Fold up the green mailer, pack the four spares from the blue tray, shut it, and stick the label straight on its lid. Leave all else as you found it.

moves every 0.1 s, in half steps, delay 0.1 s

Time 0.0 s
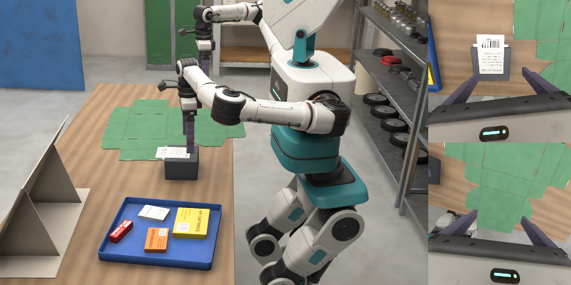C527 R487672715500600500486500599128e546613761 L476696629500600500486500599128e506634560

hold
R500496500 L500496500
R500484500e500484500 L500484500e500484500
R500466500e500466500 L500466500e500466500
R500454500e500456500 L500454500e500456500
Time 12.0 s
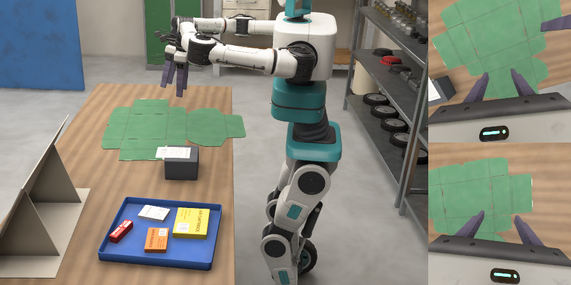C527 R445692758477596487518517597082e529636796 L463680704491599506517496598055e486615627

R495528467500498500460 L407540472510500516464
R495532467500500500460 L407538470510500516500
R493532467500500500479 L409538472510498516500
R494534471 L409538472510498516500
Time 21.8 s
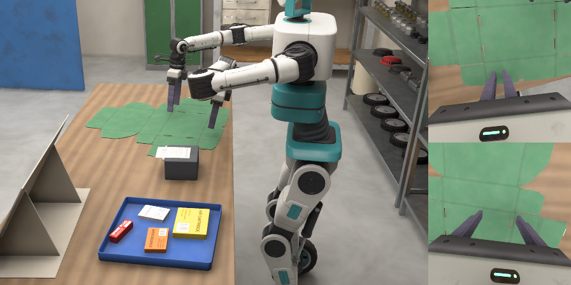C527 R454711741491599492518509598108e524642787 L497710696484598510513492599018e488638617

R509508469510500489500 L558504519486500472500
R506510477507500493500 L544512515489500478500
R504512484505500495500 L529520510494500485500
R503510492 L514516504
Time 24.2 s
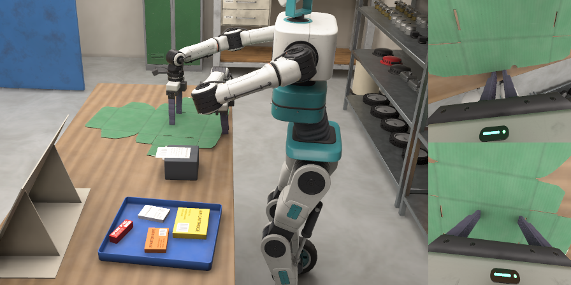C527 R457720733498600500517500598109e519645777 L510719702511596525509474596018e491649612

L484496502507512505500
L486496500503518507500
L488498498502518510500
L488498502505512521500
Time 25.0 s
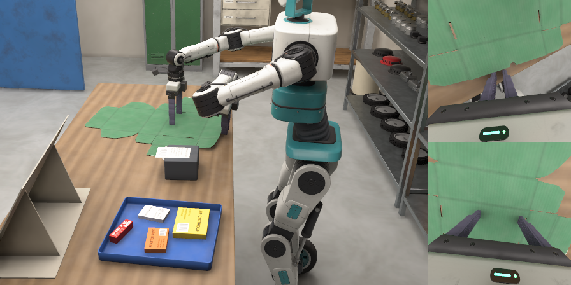C527 R457720733498600500517500598109e519645777 L510719701498595532528470591018e492649607

L481480507506496529500
L472468510503494533500
L460458512501490533500
L446456512500488524500
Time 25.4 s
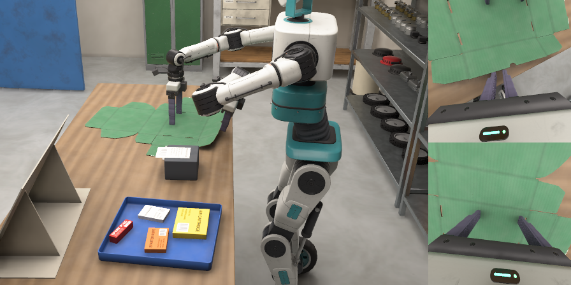C527 R457720733498600500517500598109e519645777 L508714702478592533531474592018e492649610

L435460513498488514500
L431470512497492504500
L434480510498496498500
L434490510499498496500
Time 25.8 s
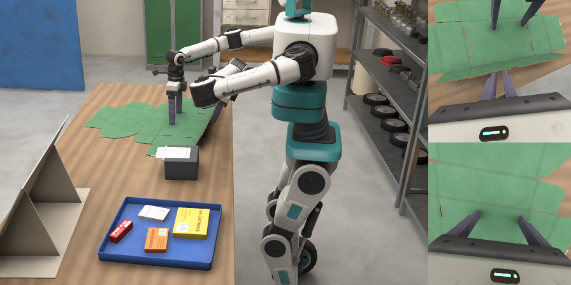C527 R457720733498600500517500598109e519645777 L496706704470590530526477594018e489644614

L434500510499498496500
L436512511499500492500
L440522511498500488500
L448532510496500483500
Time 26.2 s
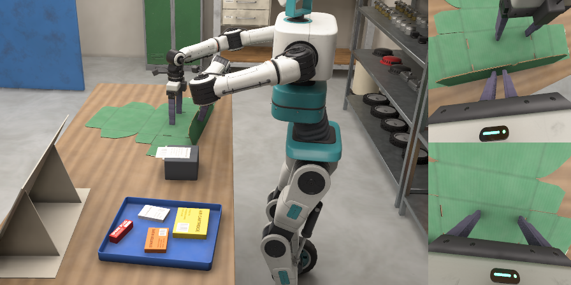C527 R457720733498600500517500598109e519645777 L484707706476593529524477594018e489641612

L456542508497500481500
L469544505498500484500
L473548504498498488500
L477546505499498492500
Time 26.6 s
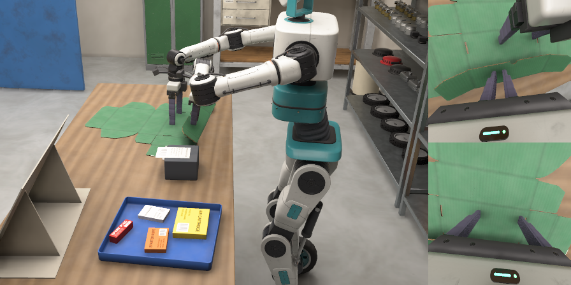C527 R457720733497600500517500598110e519645777 L478712707489596527521476595018e489642614

L479542503
hold
L486538502
hold
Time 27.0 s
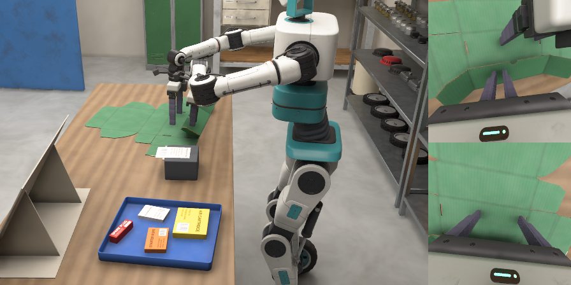C527 R458720733497600500517500598110e519645777 L477713707490596526520476595018e489643615

hold
hold
L494516501500502500500
L500502500499502504500
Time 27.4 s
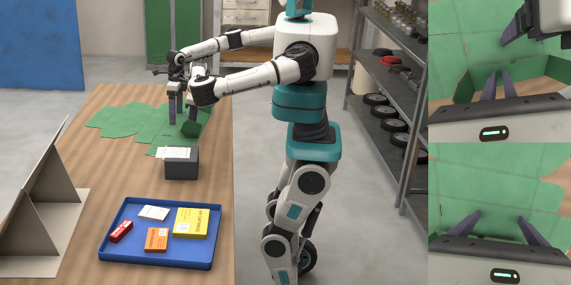C527 R458720733498600500517500598110e519645777 L476715708490596526520476595018e489644615

L510484498501500508500
L527466494504500511500
R510528501 L546458491504500513500
L561466487501500508500
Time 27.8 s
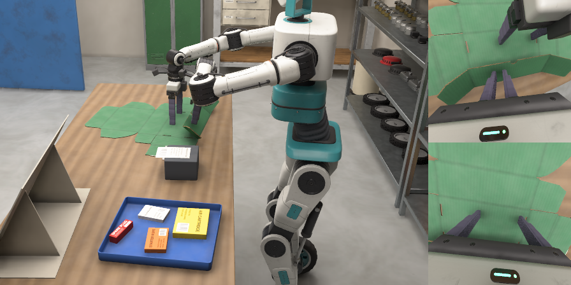C527 R458720733499600500517500598110e519645777 L480709707483595528522476595018e489642613

L568478480
L564496465499500496500
L555512454498500490500
L541518456498502488500
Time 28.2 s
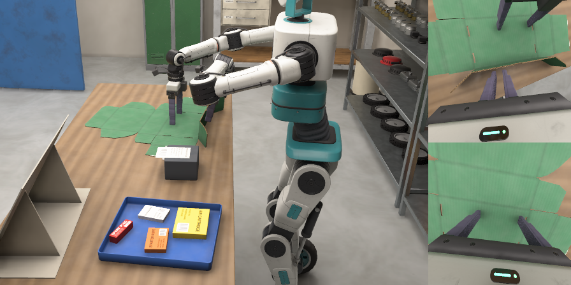C527 R458720733499600500517500598110e519645777 L494706700482594528522477595018e489640610

L529514466499502490500
L515508482
L505504497498500498500
hold
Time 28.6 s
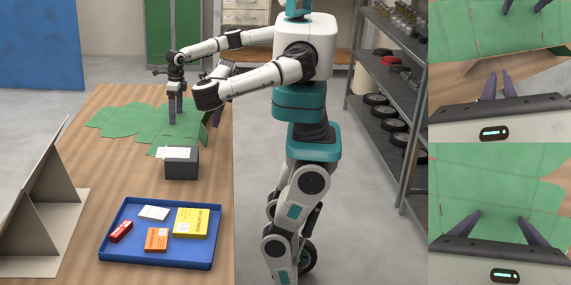C527 R458720733499600500517500598110e519645777 L500708694487595527521476595018e491642602

hold
hold
hold
L496502501
hold
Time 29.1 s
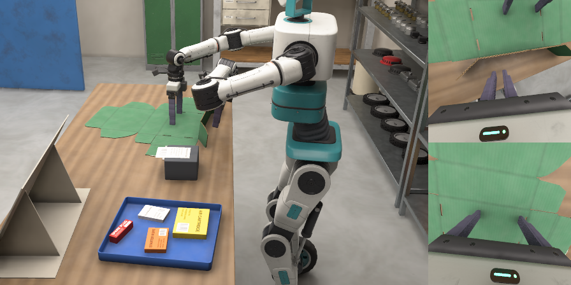C527 R458720733499600500517500598110e519645777 L500708694488596527521476595018e491642603

L496502501
hold
hold
hold
L496508483494498501482
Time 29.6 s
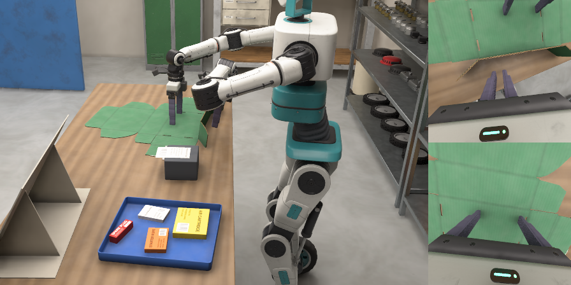C527 R458720733499600500517500598110e519645777 L499708694488596527521476595018e491642603

L493516465486498502500
L488524446477498505500
L482526433473496504500
L472522427477496505500
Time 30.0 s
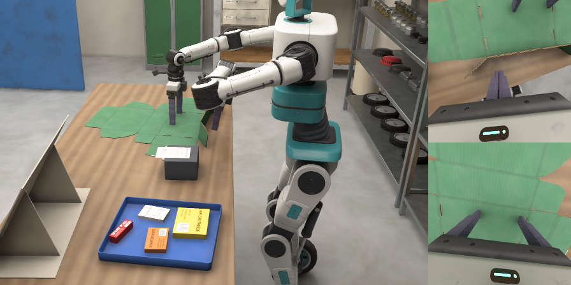C527 R458720733499600500517500598110e519645777 L498711687485597517520486597000e491641603

L460514429481498503500
L443502447
L428494469496500497500
L422490494497500493500
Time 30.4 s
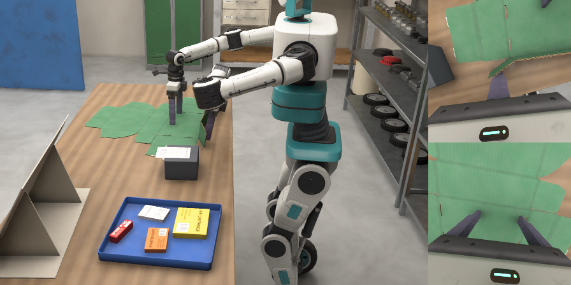C527 R458720733499600500517500598110e519645777 L490714673483598504519499598000e493638596

L423488515497500491500
L433490541497500491500
L447492559498500490500
L467494572498500488500
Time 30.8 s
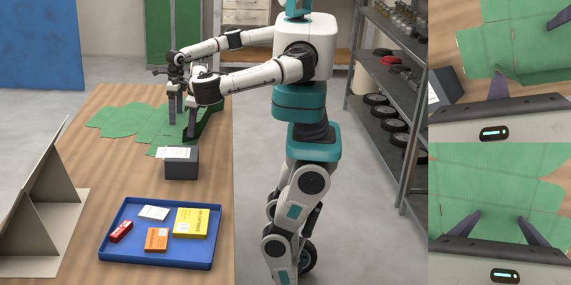C527 R458720733499600500517500598110e519645777 L474711675489599502519500598000e491635600

L486496579498500486500
L511500576499500490500
L530504569499500496500
L537506550
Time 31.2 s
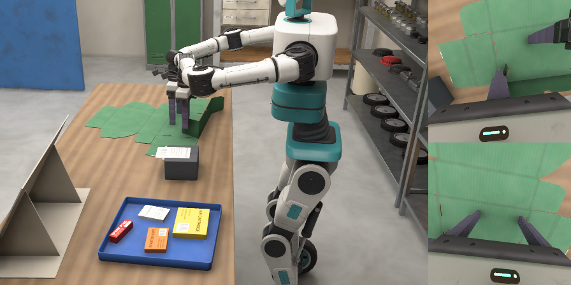C527 R458720733499600500517500598110e519645777 L471710691499600500519500598000e487636618

L534506531
L520506515
hold
hold
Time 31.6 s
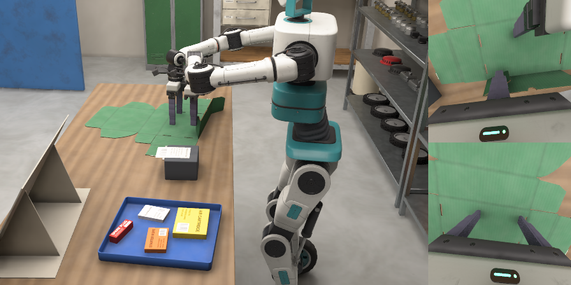C527 R458720733499600500517500598110e519645777 L478711699499600499519501598000e487637625

hold
hold
L496502499500500498500
L485500490
L473498478
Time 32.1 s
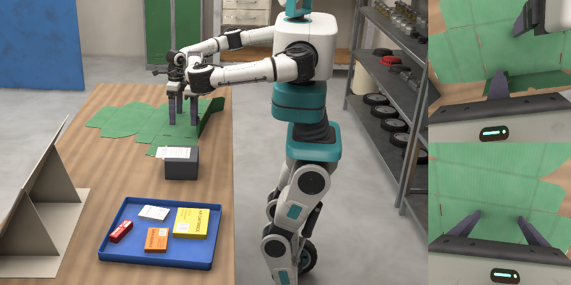C527 R458720733499600500517500598110e519645777 L478711699500600500519500598000e487637625

L465498464
L462498454
L472498441
L487500435
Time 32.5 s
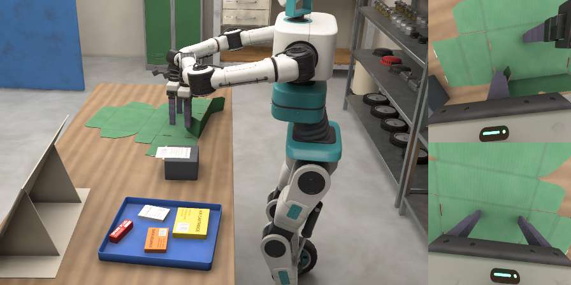C527 R458720733499600500517500598110e519645777 L471711691500600500519500598000e487636618

L499504439
L506506448
L506504471
hold
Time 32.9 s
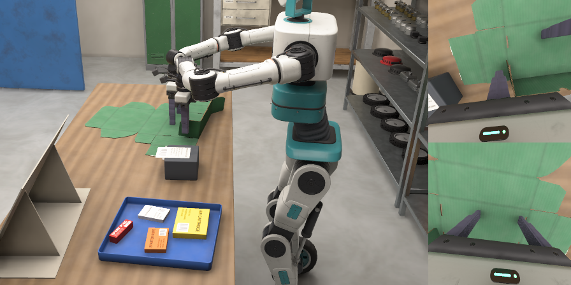C527 R458720733499600500517500598110e519645777 L471711678500600500519500598000e489636606

hold
hold
R510506503500500498460 L480500497
R508484511500500498460 L459498492498502502500
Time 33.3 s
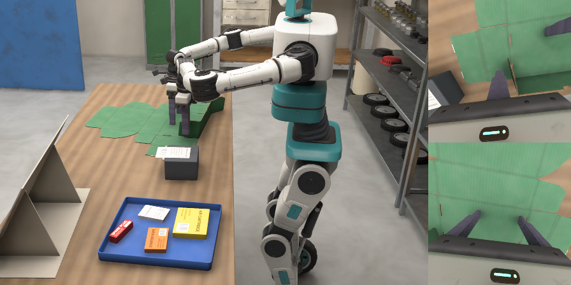C527 R458720733499600500517500598110e519645777 L471711677500600500519500598000e489636605

R498462540502498498460 L445494490496504501500
R492450570504496499500 L435492488496504501500
R488464591504496499460 L423494487496504501500
R486478605504496499460 L417494486496506501500
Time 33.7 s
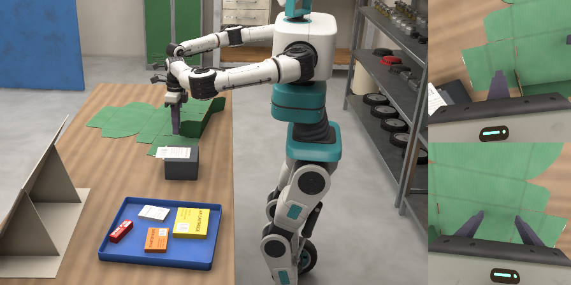C527 R458713742500600502516498599080e520641782 L460710675500600498521502598000e489634608

R487484611506494499460 L417494486495506503500
R488484609506494499460 L419496486493506503500
R487492603506496499460 L425504485
R488502591506496499460 L435512488495504503500
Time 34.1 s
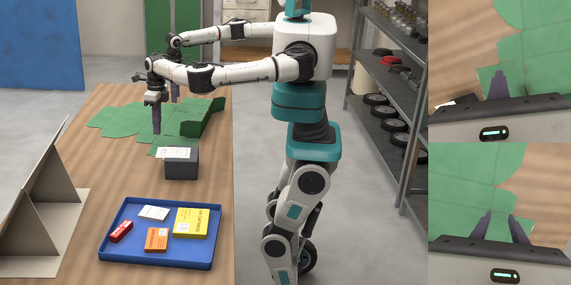C527 R455709765501600506512494599040e524637790 L442708672499600494525506597000e487633616

R493518562 L457522492
R495528534 L476528496
R498522514502500500500 L490520499
L496508499
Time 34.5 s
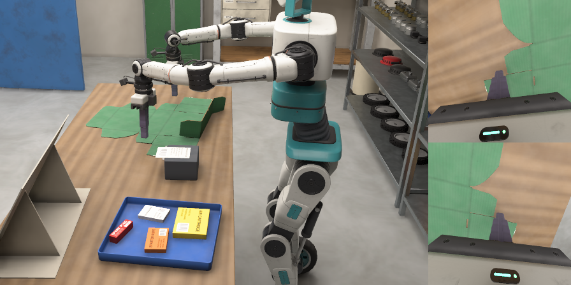C527 R453712780501600508510492599000e525638791 L432712670498600492527508596000e487634624

R500502500
hold
hold
hold
hold
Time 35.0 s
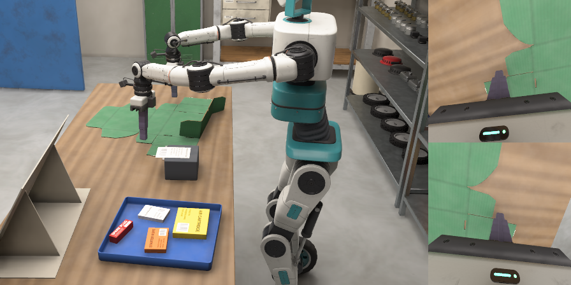C527 R453713780501600508510491599000e525638791 L431713670497600492527509596000e487635624

hold
L502500500
hold
L502498500
hold
L500500500
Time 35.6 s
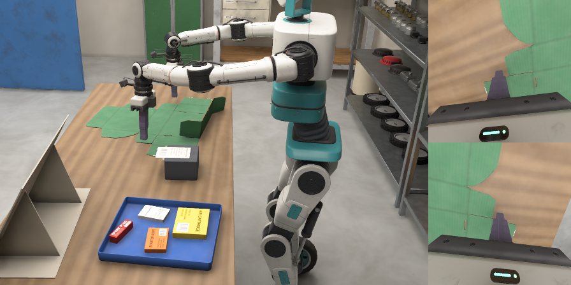C527 R453713780501600508510491599000e525638791 L432713670497600492527509596000e487635624

hold
R502510500 L502510500
R506524501 L506524501
R506532501 L506532501
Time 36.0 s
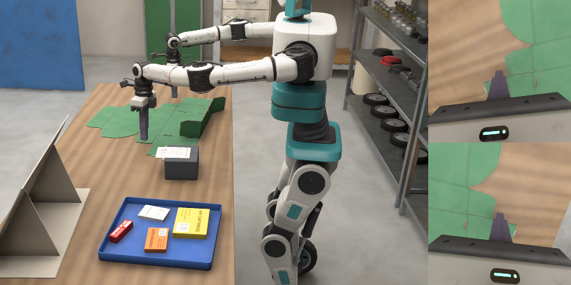C527 R453715780501600508510491599000e525638791 L432714670497600492527509596000e487635624

R502530500 L504530503
R501522496 L501522504
R499514492 L501514506
R498506490 L502508510
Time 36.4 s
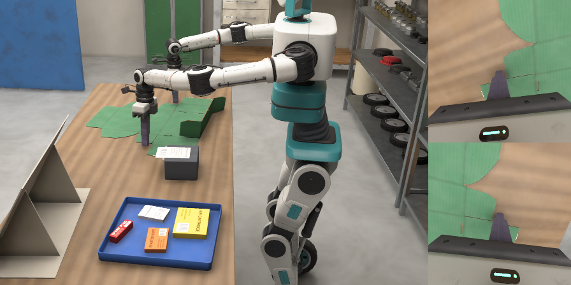C527 R454720780501600509510491599000e526641790 L433720671498600492527509596000e487638624

R496502487 L502502512
R496502485 L502502514
R498500490 L501500510
R497498493501498508500 L501498508503502509500
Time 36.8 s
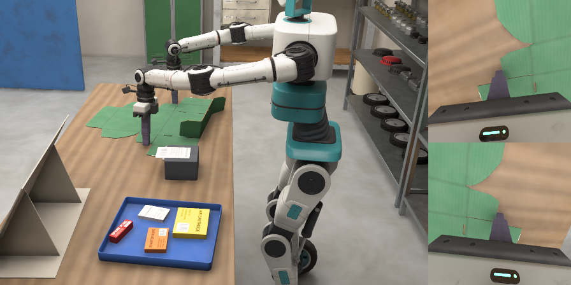C527 R453721778501600509510491599000e525641789 L433721672498600491527509596000e487639627

R497498495501496522500 L499496506507502521500
R499496496499496532500 L501496506512504530500
R501496494499496534500 L501494506513504532500
R499496494501496536500 L501494506513504532500
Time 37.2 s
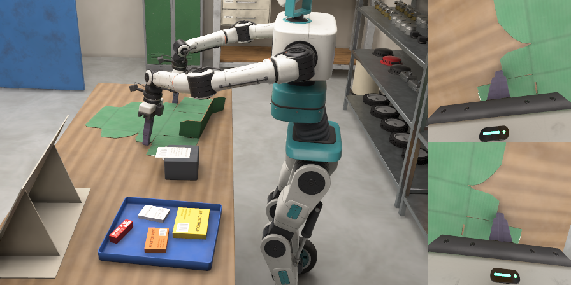C527 R453720778484598510510491599000e532642797 L433720672480598496527509596000e488638617

R497496493501496536500 L501496506513504532500
R499496494498502528500 L503496507513498524500
R501498492496512514500 L505498507510488512500
R501498492495522503500 L505498507508478503500
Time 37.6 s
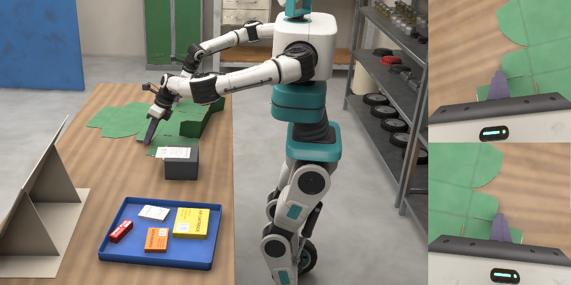C527 R453719778462592512513493599000e543643806 L433719672461592503524507597000e490638605

R503498494494530501500 L507498505506470499500
R503498494487526504500 L505498505512474498500
R497498493477512507500 L499498506525486498500
R495496493473504508500 L497496508529496498500
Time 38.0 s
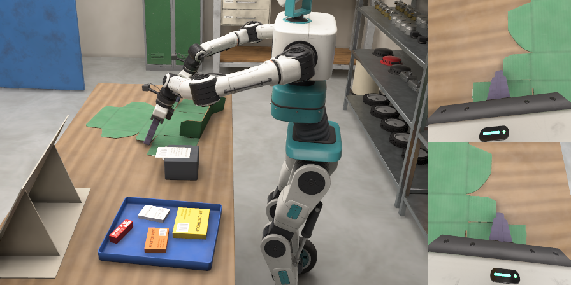C527 R454719778463592513532500595000e543644805 L434719672461592502505500600000e490639605

R495494493479500507500 L499494508522500499500
R497490491481498505500 L502490510521502497500
R498486490475496504500 L504484515525504494500
R496476483471494502500 L505474521528508490500
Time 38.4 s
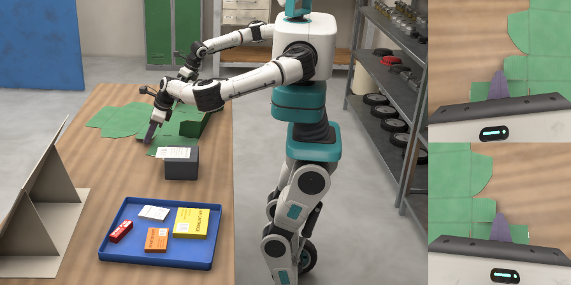C527 R453718777459591497531517593000e548644809 L433718673463591518505483598000e493640597

R494468473470488496500 L506466527526514486500
R491464462469482491500 L507462537525518481500
R489466450472478488500 L509466548521522479500
R488474442478478487500 L512472558515522480500
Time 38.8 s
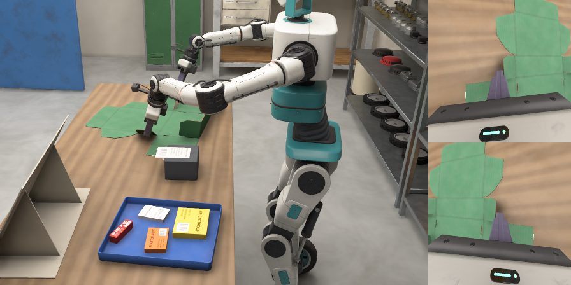C527 R452710772464589474523536590000e550643810 L434710678476590538512464593000e495640593

R489478440484482487500 L513478561511516483500
R491484440489490492500 L513484561508510489500
R491492440496496497500 L514494559503504494500
R490506442 L512506556
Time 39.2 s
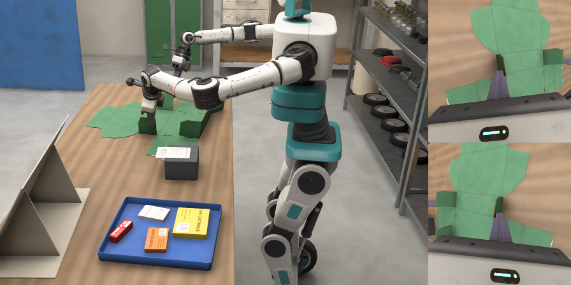C527 R450706759474588461517544588000e541643804 L437706691491589546517456588000e491640601

R488518444 L510518554
R489530452 L509530550
R492540458 L508540544
R495546467 L505544531
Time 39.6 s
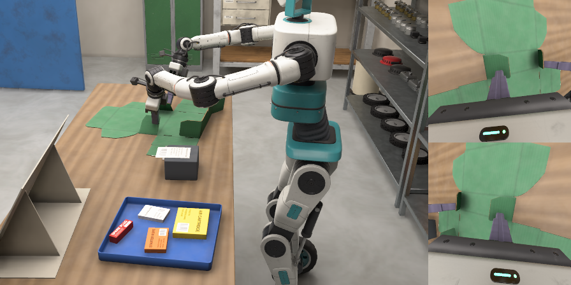C527 R448711748475588461516544588000e536645800 L439711703491589545517456588000e489642611

R497544477 L503544521
R498532488 L502532512
R499516494 L501514506
R499514496
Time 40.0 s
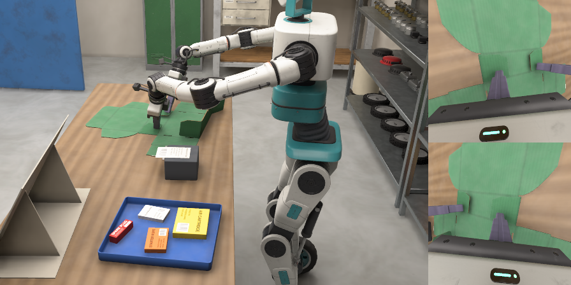C527 R447718744474588461516544588000e534649797 L440718706491589545517457589000e490646616

hold
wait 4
R500502500500500498500 L502502502
R501486506501498496500 L501484494498502498500
R503466521503498494500 L497464479497502495500
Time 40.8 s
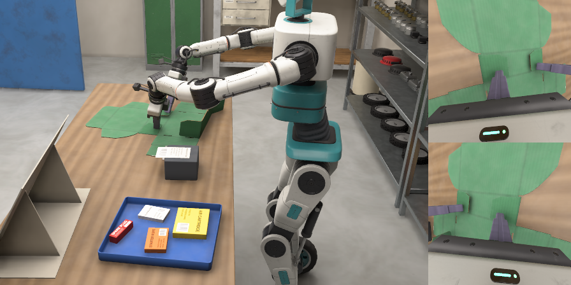C527 R447717744475589461517543589000e534649796 L440718706491589545517457589000e490646616

R506446539505498495500 L491446462494502497500
R510440552507498493500 L490442448488502496500
R511446560512498490500 L487446439482502495500
R511452564520496487500 L487452437479504495500
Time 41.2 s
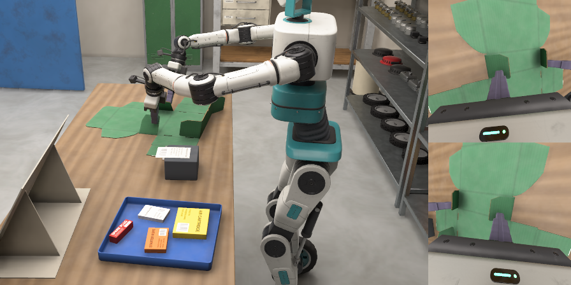C527 R449708751480591464517539590000e534643799 L439708699494591540517461590000e489640612

R512454558526496486500 L488456442472504496500
R509460546526498488500 L491460452470502498500
R507470535524500489500 L495468467474500498500
R503480523517500492500 L497482479482500499500
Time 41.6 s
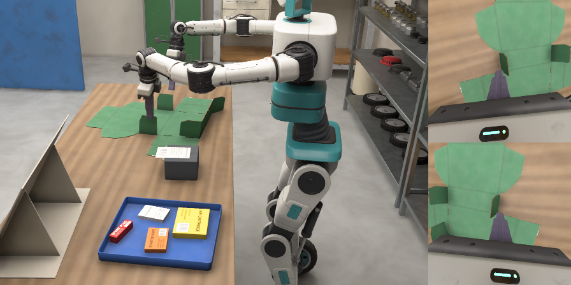C527 R451698764489597480518522596000e531635798 L436698686497597523518478596000e487630614

R501492508 L498492490
hold
hold
hold
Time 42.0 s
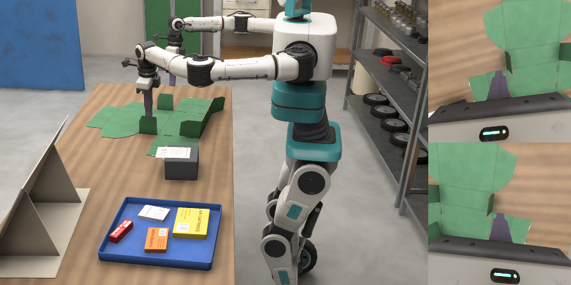C527 R452695767492599487518514597000e529632796 L436695683497599515518486597000e486627616

R512496490502500498536 L499502518494500501536
R521492481507500497500 L498502538486500500500
R528490476509500495500 L500508553482500501500
R532490472509500493500 L498522554482500501500
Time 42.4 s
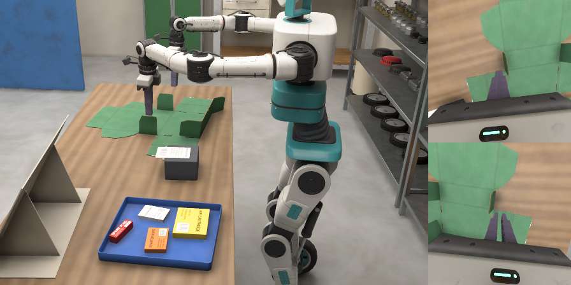C527 R455694764494599491519511598021e529631797 L435695689497600508518492598000e486627624

R535488469509498493500 L497546534488500502500
R535488471509498493500 L498564512
R528488474509500493500 L498562502
R521492479507500495500 L496546499
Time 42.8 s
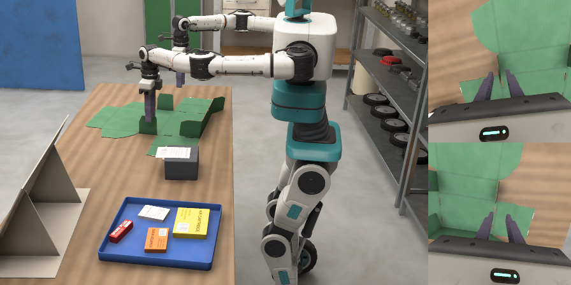C527 R462691758498600498518503598036e529630796 L435706695497600501518500598036e488630639

R514496490 L498524500
L500508502
hold
L500500500
